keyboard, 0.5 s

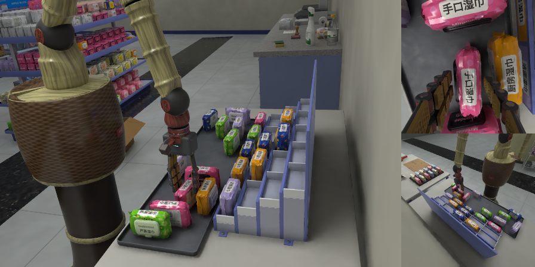R -103 598 974, 0 100 0, 90 0 -43, 52. Base. Camera 678, -4 40 92, 100 10 0

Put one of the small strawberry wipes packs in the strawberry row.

> x13
